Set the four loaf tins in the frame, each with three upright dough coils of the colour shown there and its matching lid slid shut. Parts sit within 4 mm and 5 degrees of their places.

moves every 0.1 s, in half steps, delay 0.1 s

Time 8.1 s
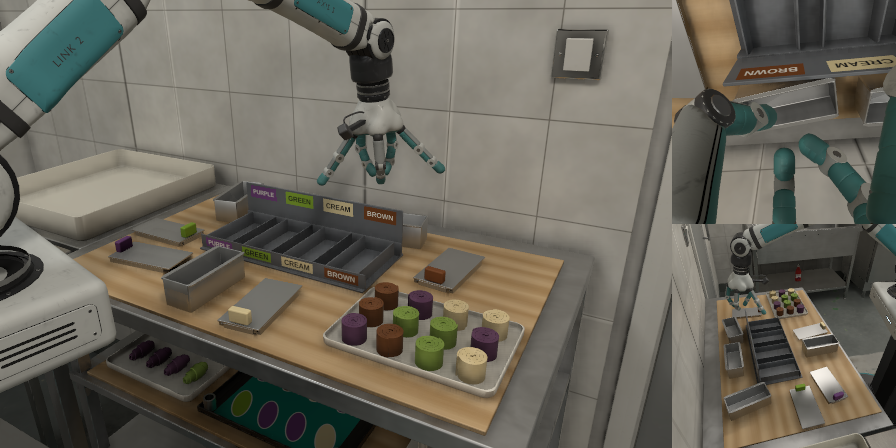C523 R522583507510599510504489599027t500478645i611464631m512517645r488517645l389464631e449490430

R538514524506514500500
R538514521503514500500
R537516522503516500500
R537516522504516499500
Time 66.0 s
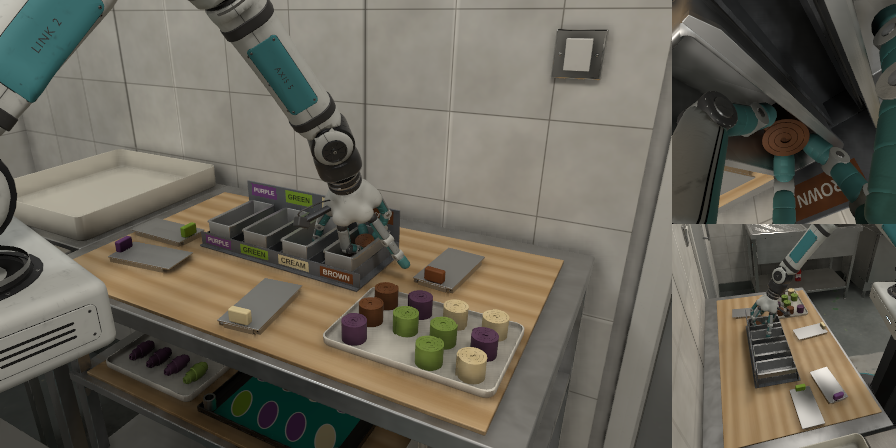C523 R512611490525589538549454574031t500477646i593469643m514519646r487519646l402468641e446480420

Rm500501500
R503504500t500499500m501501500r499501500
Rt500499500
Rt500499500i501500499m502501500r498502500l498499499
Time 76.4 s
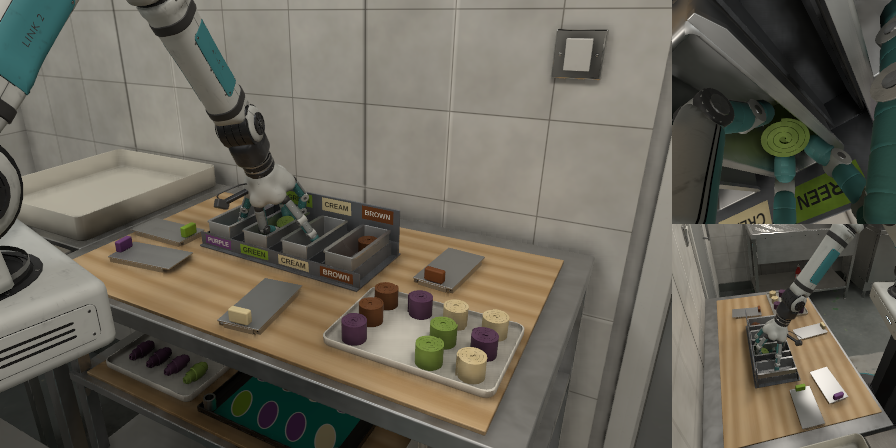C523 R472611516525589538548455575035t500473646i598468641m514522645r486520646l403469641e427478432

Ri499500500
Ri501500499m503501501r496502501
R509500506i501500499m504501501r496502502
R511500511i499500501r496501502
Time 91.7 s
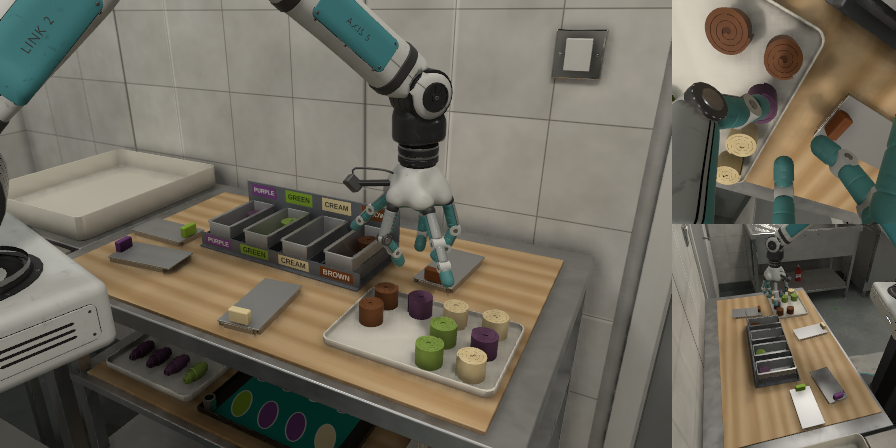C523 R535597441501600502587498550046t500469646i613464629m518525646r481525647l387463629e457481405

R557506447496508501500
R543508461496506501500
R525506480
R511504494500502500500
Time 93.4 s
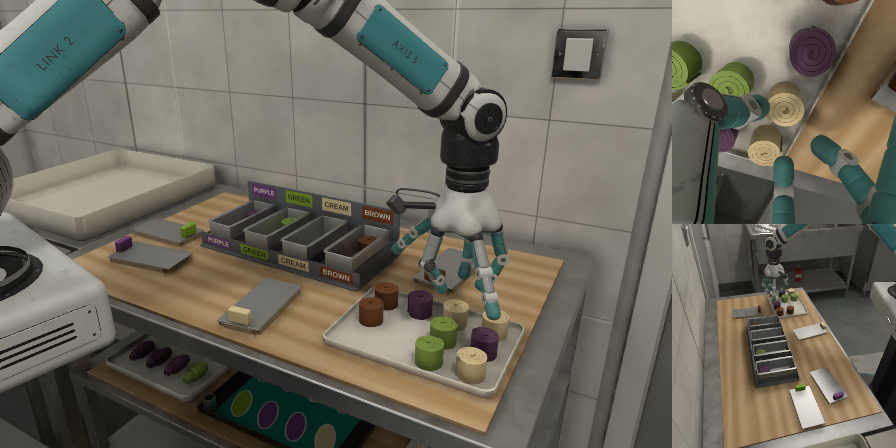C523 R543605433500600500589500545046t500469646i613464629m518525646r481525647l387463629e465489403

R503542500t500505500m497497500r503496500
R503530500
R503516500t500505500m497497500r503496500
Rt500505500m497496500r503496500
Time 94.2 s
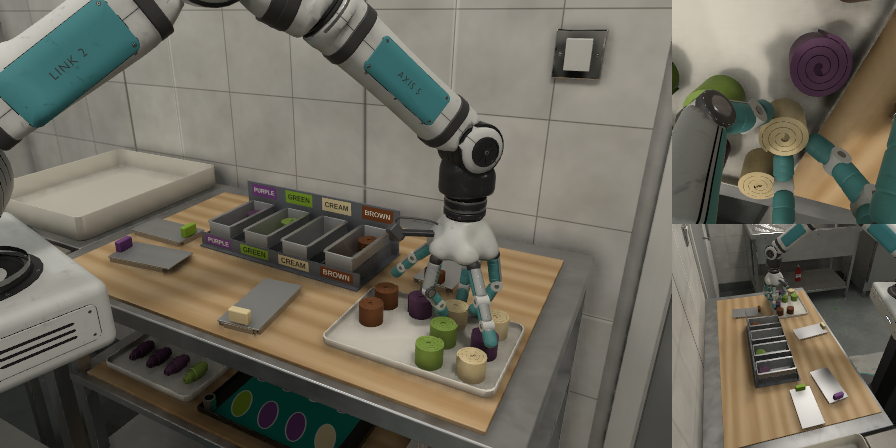C523 R543613433500600500589500545035t500474647i613464629m515521646r485520647l387463629e467492404

R503500500m497496498l507502506
R503482500i494502505r503496498l507502506
R503458500t500505498i494502505r503495498l506502505
R501430501503496497500i494502505l506502504
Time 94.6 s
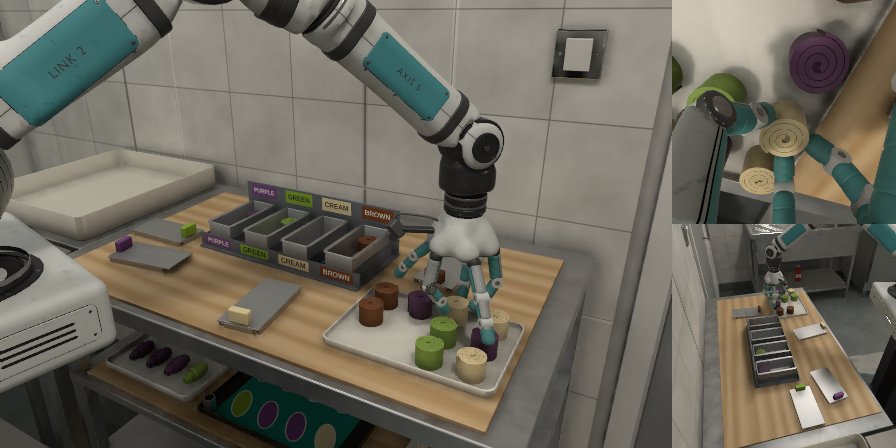C523 R544608433500600500589500545033t500476646i605466635m515520646r486520646l395466636e466489403

R496412507507492496500i494502504l503501503
R482408524508488494500i493502504l503501502
R465418544510484493500i494502504l504501503
R453442566511484491500i494502503
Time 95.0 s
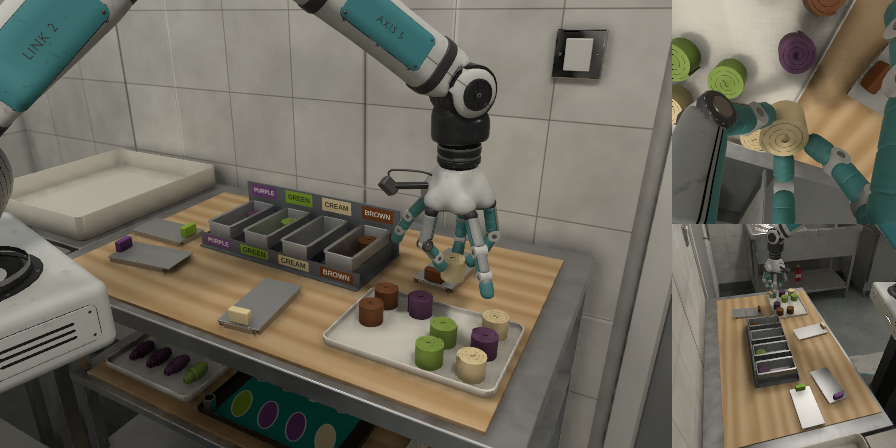C523 R539590438505600506585493553032t500476646i598469641m514520646r486519646l399467639e455478401

R443466578513484493500
R437486584510484493500r502497499l500500499
R436496586511484491500
R434502587511484491500l500500499
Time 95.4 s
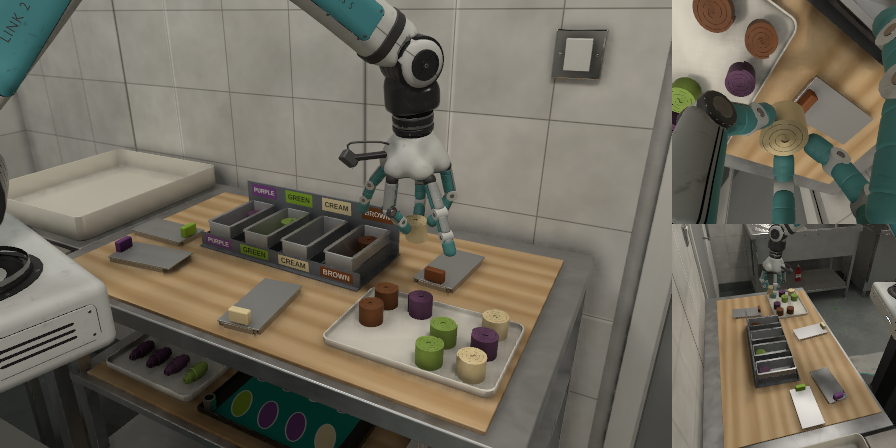C523 R524585458511598516576481562032t500476646i593470643m514520646r486519646l402468640e444471404

R436502586511484491500l504502502
R434502584510484490500
R433502586511486489500
R434502587511486489500
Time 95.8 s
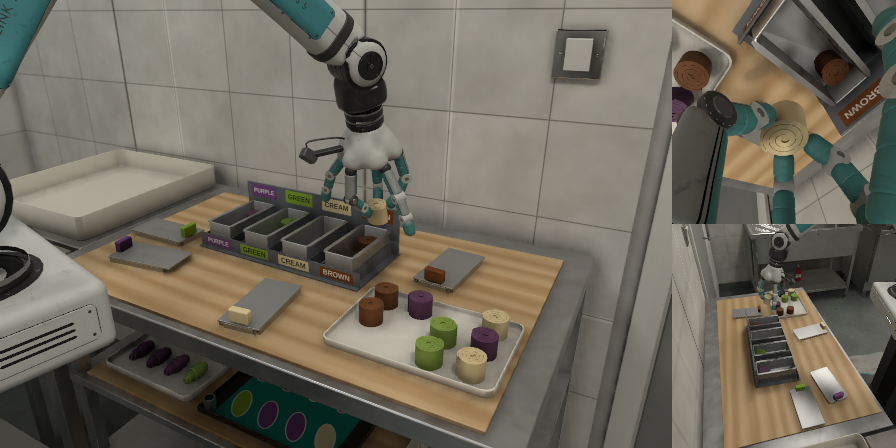C523 R509585477517595525567470568032t500477646i593470643m514520646r486519646l406470642e436468408

R436504586510484490500
R436512586510484490500
R439522583511484489500
R446544573510486487500
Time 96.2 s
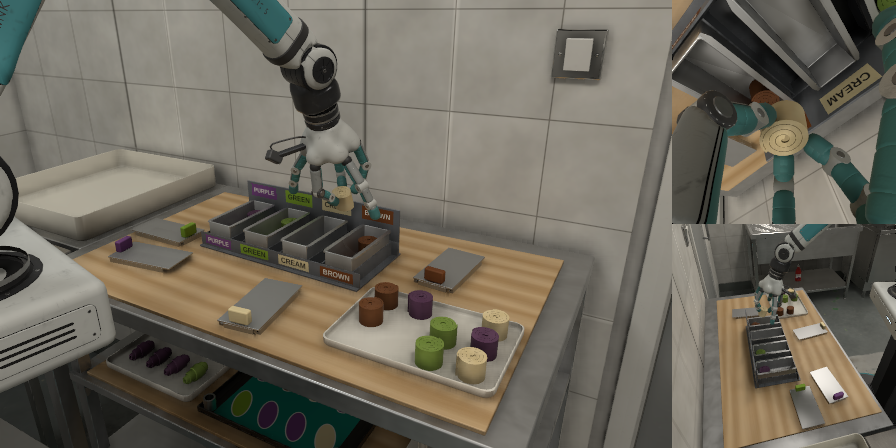C523 R497587494521592532557462573031t500477646i593470643m514520646r486519646l406470642e431468413

R458568557508486489500
R478584534506490491500
R497586514504494496500m497498499
R504572504
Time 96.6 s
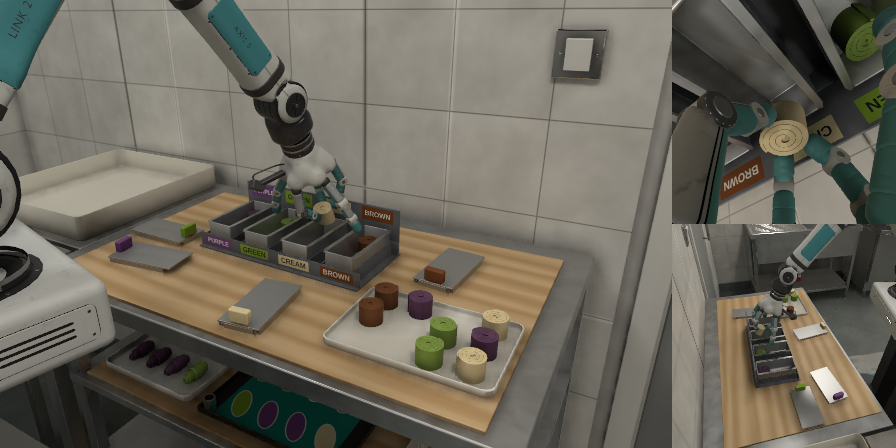C523 R491602503525589537549455575031t500477646i593470643m514520646r486519646l406470642e433474422

R506550500
R504524499
hold
R504502499
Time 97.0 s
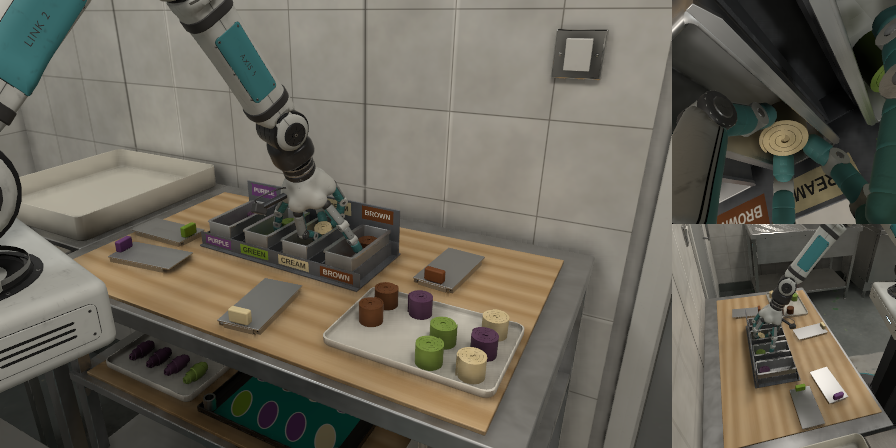C523 R491609503525589538548455575031t500477646i593470643m514520646r486519647l406470642e436477425

Rr503496498
hold
hold
R504502496
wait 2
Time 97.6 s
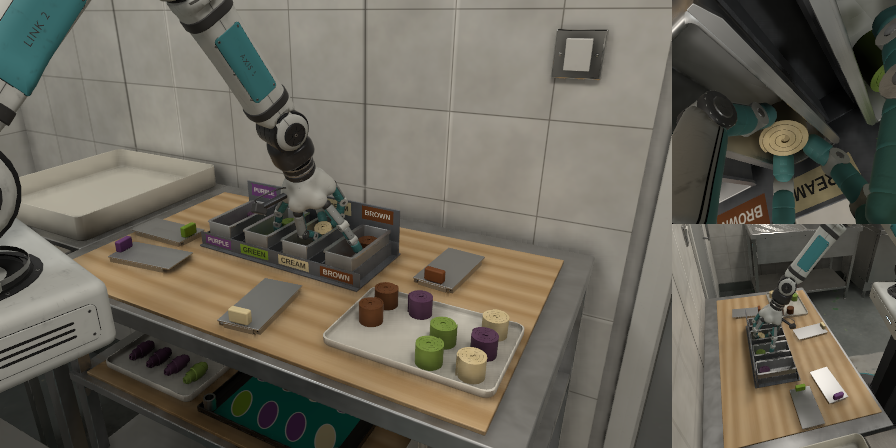C523 R491609503525589538548455575031t500477646i593470643m514520646r486519646l406470642e436477425

hold
R506510497
R506516497
R504514499
R504508499t500503499m499498499r502498499
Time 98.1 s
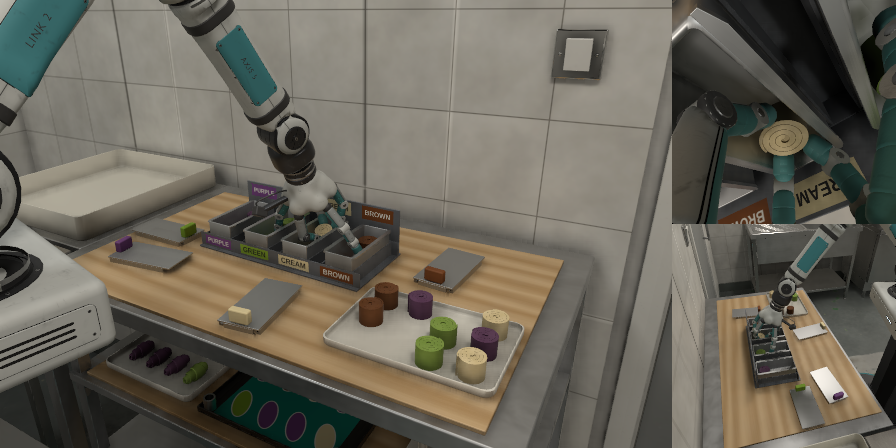C523 R492610503525589538548455575031t500477646i593470643m514520646r486519646l406470642e436478426

Rt500501500m500499500r501499500
Rt500499500m500501500r499500500
Rm500501500r499501500
Rt500499500m501501500
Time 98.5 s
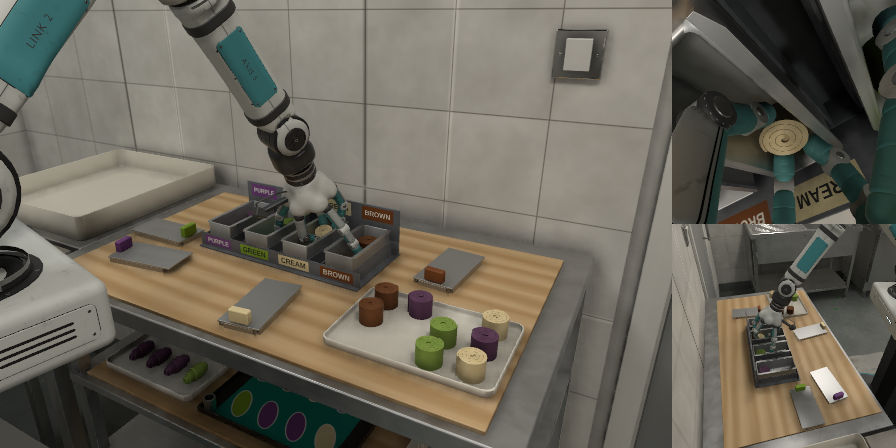C523 R492611503525589538548455575033t500475646i593470643m514521646r486520647l406470642e437478426

Rt500499500m501501500r499501500
Rt500497500m502503500r498503500
Rm503503500r497503500
R504504499m503503500
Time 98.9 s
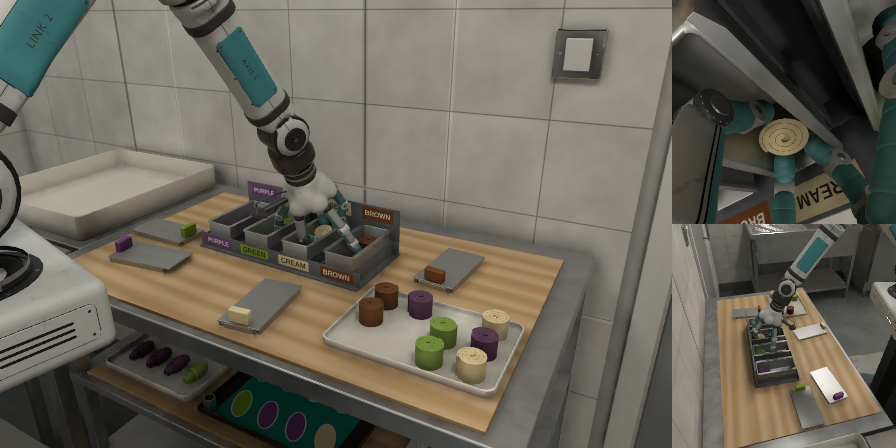C523 R492611503525589538548455575038t500472646i593470643m514523645r485522646l406470642e437478426

Rr497502500
Rm503502501r496502501
R507504504m504502501
R511502508
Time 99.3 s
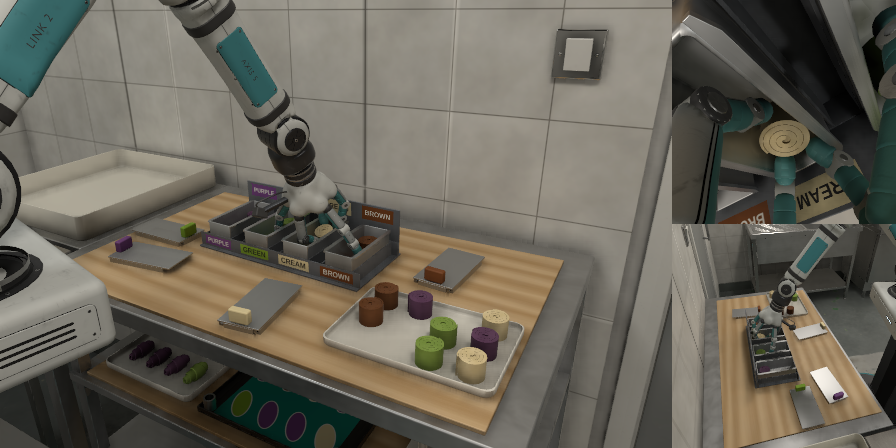C523 R492611503525589538548455575039t500472646i593470643m515523645r485522646l406470642e437478426

R511500508r496501501
R509496506
R506488503m503500501
R504480499
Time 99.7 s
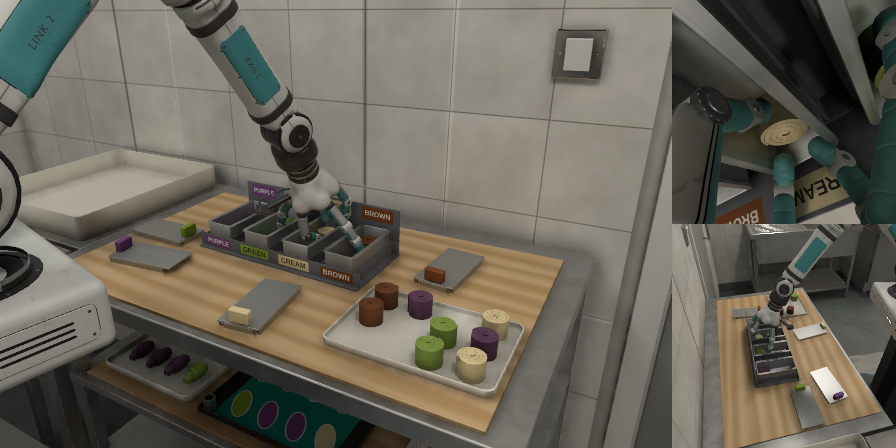C523 R493609505525589538548455575042t500472646i593470643m517524646r482523646l406470642e437478426

R503472494m501500501r500500501
R498470490499500501500i506498497m498499500r501500500l495498497
R494468486490500507500i512496493m498499500r502500500l489496493
R491468480479500513500t500499500i514495491l486495490
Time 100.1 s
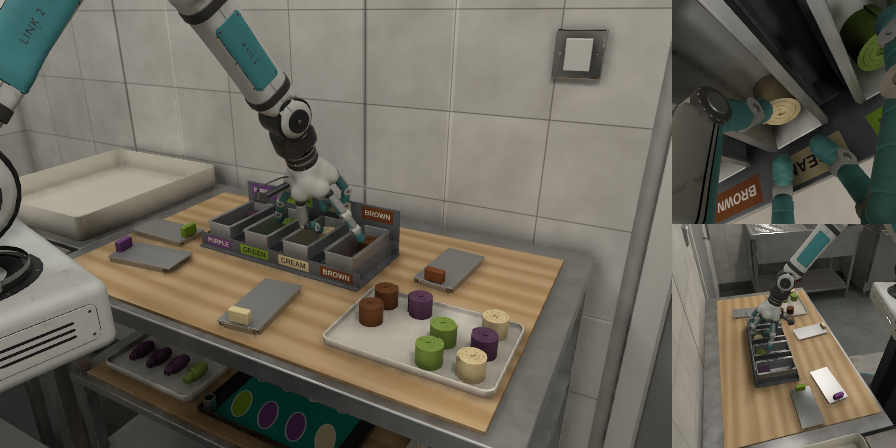C523 R492602503523591536549458576041t500472646i599468640m517523646r482523647l401468640e434475423

R493470476475500517500i512496491l488496491
R491478477476500516500i508497493l492497494
R497488486485500510500i505498495l495498496
Ri503499497
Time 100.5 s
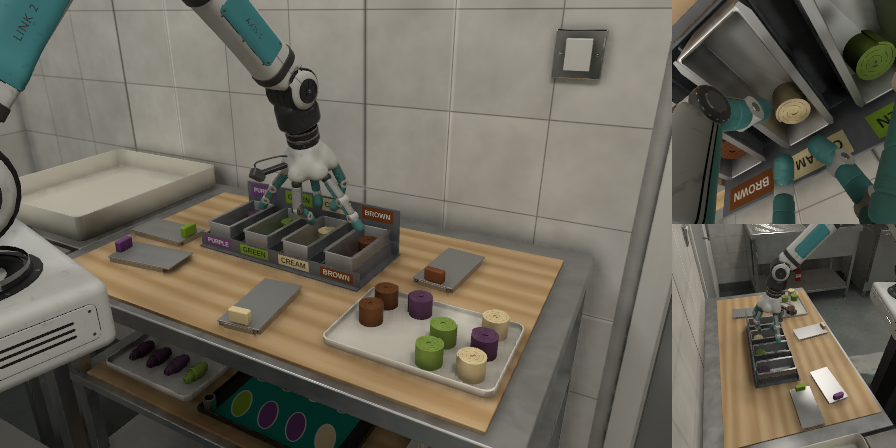C523 R489597498514597521553475581041t500471646i611464631m517523646r483523647l388463630e433473422

R503502500l499500499
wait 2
Rl498499498
hold
R501502501
Rl499500499
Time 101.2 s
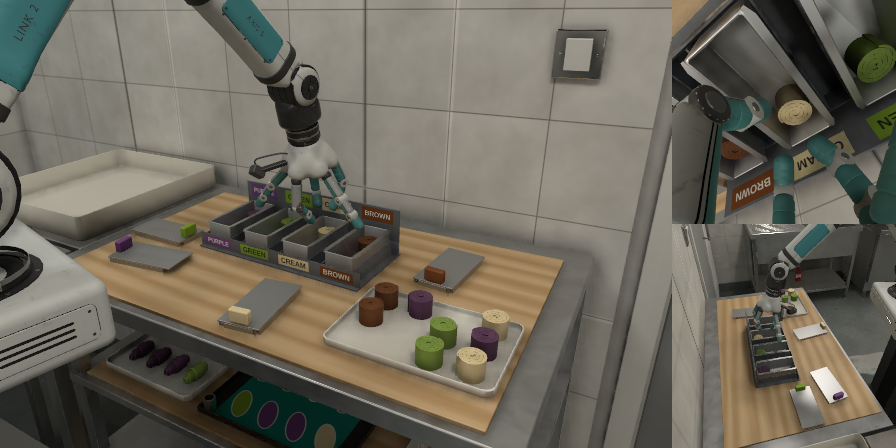C523 R489597498513597521553475581041t500471646i612464629m517523646r483523647l388463630e433474422

hold
hold
R510502479497500503500t500498500m502502500r499502500l498499498
R518502459494500503500
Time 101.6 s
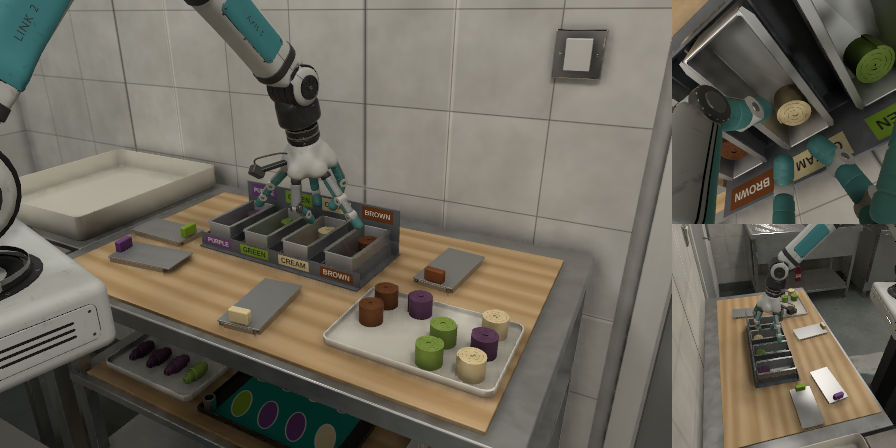C523 R490597497513597520553477582042t500471646i612464629m517523646r483524647l389464631e433473421

R528500435494500503500t500498500l498499498
R533500420493500504500
R537502408490500507500
R539502403490500507500
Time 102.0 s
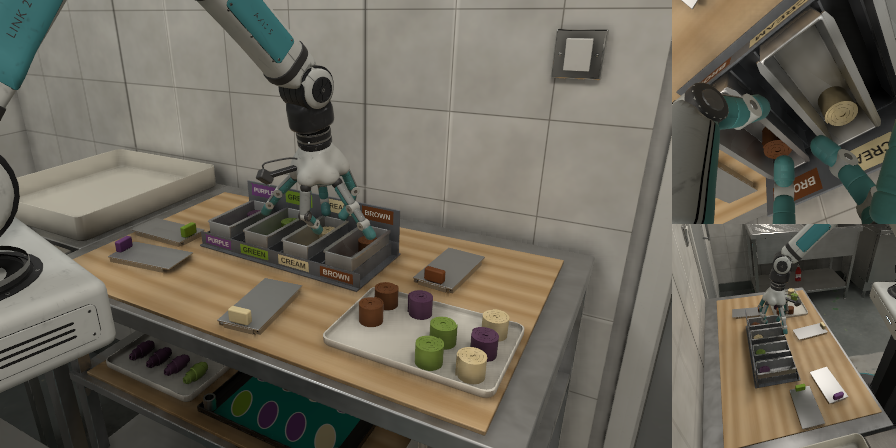C523 R495597481509598515553482583046t500469646i612464629m518525646r482525647l387463629e435471415

R539504401490500507500
R539502401489500506500
R540502402489500506500
R540502402489500506500
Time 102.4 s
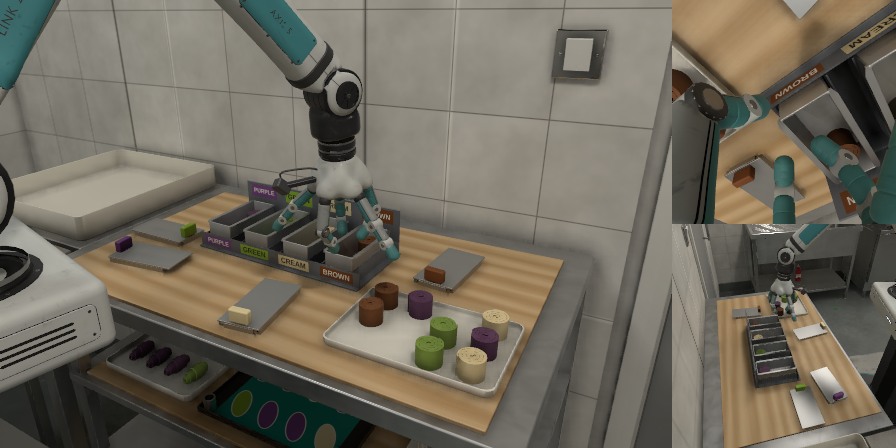C523 R503597459505600508554491584046t500469646i612464629m518525646r482525647l387463629e439469408

R539504403490502507500
R536504412492502506500
R529506428492500503500
R522506446492500503500
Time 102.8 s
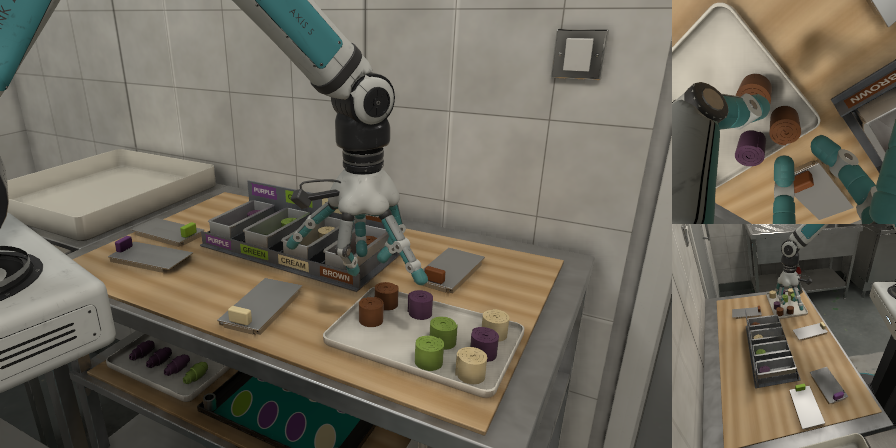C523 R510598440501600502554498584046t500469646i612464629m518525646r482525647l387463629e442469402

R514506472
R507504490
hold
hold
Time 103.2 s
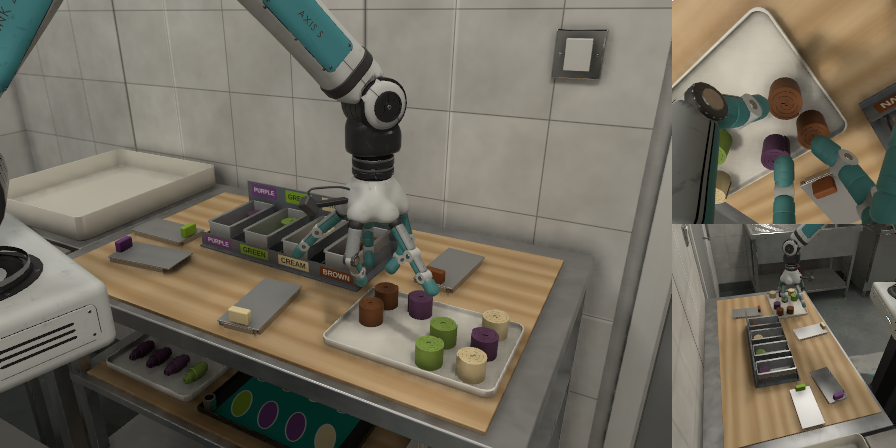C523 R511598436500600500555500584046t500469646i612464629m518525646r482525647l387463629e443470401

R504528501
R503552503
R503562503
R501554501t500501500m499499500r501498500
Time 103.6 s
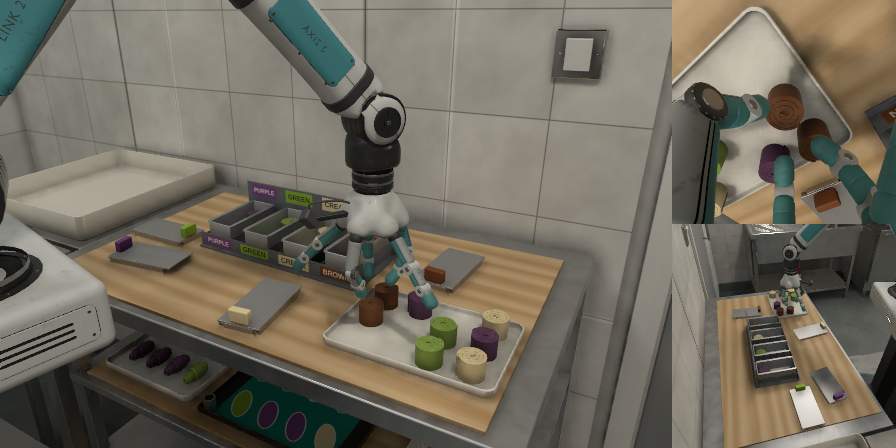C523 R511606436500600500555500584046t500469646i612464629m518525646r482525647l387463629e447473403

R503542500t500505500m497497500r503495500
R503528500
R503516500t500505500m497496500r504495499
Rt500505500m498496500r504495499
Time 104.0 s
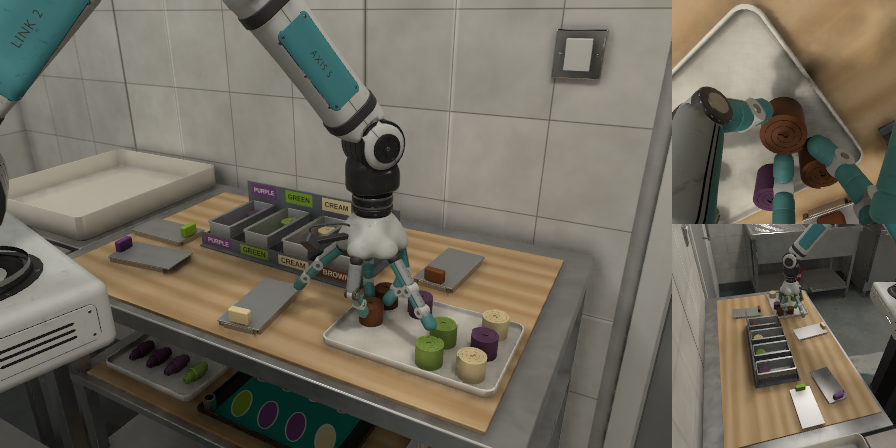C523 R511613436500600500555500584037t500473647i612464629m516522646r485521647l387463629e450476405

Rt500501500m498496500r501499500
Rt500502499i500500501m499498499r502498499l501501501
Rt500505497i497501503m497497497r503496497l504502504
Ri494502505m498498498r503496498l506502505
R503500500t500503499i494502505r502498499l506502505
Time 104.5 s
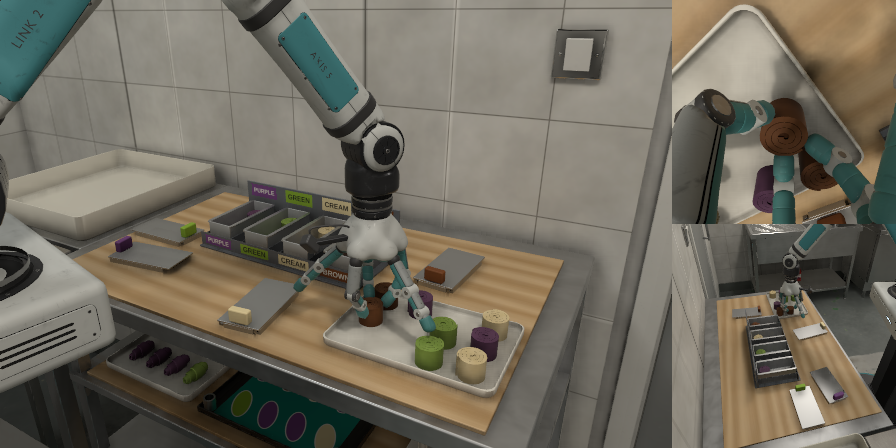C523 R511613436500600500555500584034t500475646i610464632m515521646r486519646l390465632e450476405

R503480500t500503499i494502505l505501504
R503456500i494502504r502497499l505502504
R501430504504500499500i494502504l505502504
R502414513507500496500i495502504
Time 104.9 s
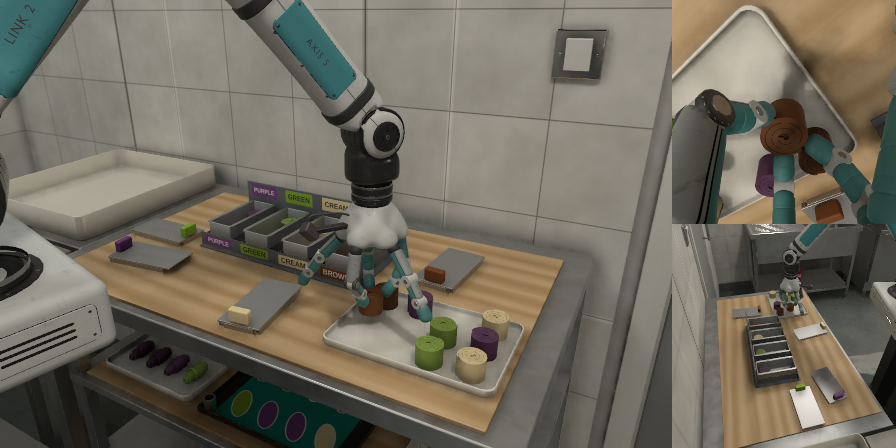C523 R511604437501600501555499584034t500475646i602467637m515521646r486519647l397467637e446472402

R499414538508500494500t500504498i497501503r502497498
R495428565511500494500t500505498i496501503m498497499r502496498l502500501
R492452591513500493500r503496498l502500501
R491474603513500493500l503501502
